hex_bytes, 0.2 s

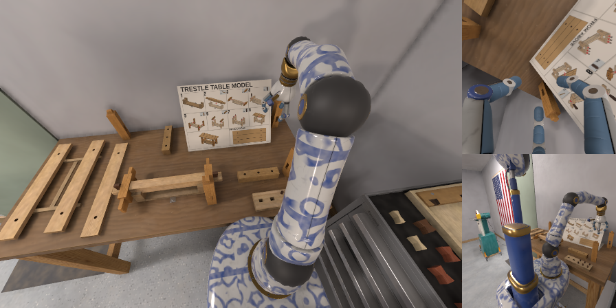R 190 438 592, -3 98 20, -32 -20 93, 66, tips 0 -41 146, 36 21 147, -36 20 146. Base. Camera 643, 0 77 63, 100 0 0

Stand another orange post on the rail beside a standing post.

6D184F8167A27EE4C1879800800800800800800800800800800800800
